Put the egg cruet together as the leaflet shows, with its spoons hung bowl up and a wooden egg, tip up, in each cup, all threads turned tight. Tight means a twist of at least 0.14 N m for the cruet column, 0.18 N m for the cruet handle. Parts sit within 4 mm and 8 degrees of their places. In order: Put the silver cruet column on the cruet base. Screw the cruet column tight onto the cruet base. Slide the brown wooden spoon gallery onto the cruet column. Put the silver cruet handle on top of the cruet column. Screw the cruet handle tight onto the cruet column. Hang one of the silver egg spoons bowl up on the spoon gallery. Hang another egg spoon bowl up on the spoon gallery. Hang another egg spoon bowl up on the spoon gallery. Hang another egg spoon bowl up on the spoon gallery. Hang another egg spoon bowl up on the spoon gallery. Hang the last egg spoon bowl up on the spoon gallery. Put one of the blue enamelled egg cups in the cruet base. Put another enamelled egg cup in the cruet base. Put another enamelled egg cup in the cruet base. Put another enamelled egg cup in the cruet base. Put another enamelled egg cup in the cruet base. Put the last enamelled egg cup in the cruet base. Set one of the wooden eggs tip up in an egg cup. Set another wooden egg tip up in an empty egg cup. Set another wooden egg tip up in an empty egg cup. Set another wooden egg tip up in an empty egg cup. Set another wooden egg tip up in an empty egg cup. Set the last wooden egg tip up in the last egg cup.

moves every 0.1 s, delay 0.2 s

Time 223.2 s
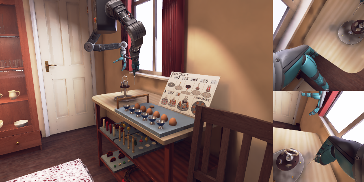C512 R495552668500600500515500599000t515539624i516553625m507545563r490543556e498471560 L451539740431571491430430484096t515512623i521394624m504394625r487393622e378488746

R477500499
R477500499
R479501498
R485501499
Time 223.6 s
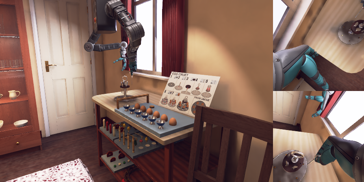C512 R488552668500600500515500599000t515540624i517554625m507545563r490543556e496473559 L451539740431571491430430485096t515512623i521394624m504394625r487393622e378489746

R492502499
R497503499
R499504499
R500505500
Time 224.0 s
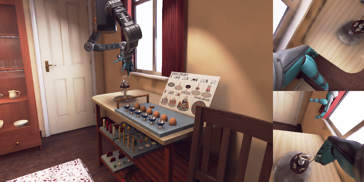C512 R481552668500600500515500599000t515540624i517554625m507545563r490543556e492474559 L451539740431571491430430484096t515512623i521394624m504394625r487393622e378489746

R500506500
R500504500
R500502500
hold
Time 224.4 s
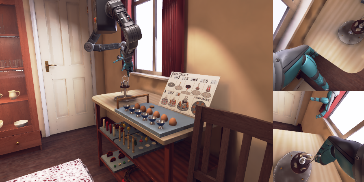C512 R481555667500600500515500599000t515540624i517554625m507545563r490543556e492475559 L451539740431571491430430484096t515512623i521394624m504394625r487393622e378489746

hold
R502504499
R503510498
R502519497
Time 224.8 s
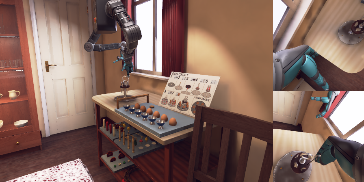C512 R481555667500600500515500599000t515540624i517554625m507545563r490543556e492475559 L451539740431571491430430484096t515512623i521394624m504394625r487393622e378489746

R500526498
R498528499
R497525500
R497519500
